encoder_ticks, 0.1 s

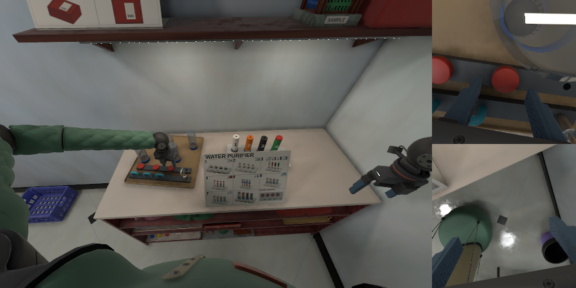R joints 101 99 -112 137 -99 84 -141, 438 -500 316, 0 0 -100, 0 -100 0, 110. L joints 72 61 -107 111 68 -64 54, 625 347 66, 0 0 -100, -4 -100 0, 55. Torso joints 861. Base. Head 7 47. Camera 139 8 819, 67 8 -74, 12 -99 0
3201,3176,771,3610,916,3000,443,110,2871,2740,831,3311,2827,1324,2665,55,861,0,0,2048,2126,2583

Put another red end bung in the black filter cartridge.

3202,3176,771,3609,916,3001,443,110,2863,2734,831,3302,2823,1330,2666,55,861,0,0,2048,2126,2583
